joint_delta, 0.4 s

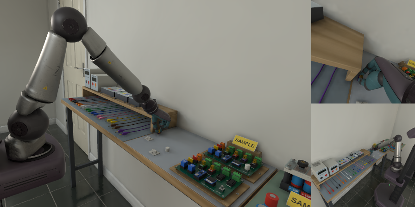R joints 38 25 26 109 -4 8 4, 573 -92 23, 9 16 -98, 97 -25 5, 0, tips 15 37 124, 16 56 126, 7 44 67, -10 40 59, -21 40 53. Torso joints 537. Base. Camera -24 -720 375, 65 72 -24, 75 -66 6

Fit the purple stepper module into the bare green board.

R615485591478522560436500t502513495i502488495m500500497r500501498l500501498 B500500500
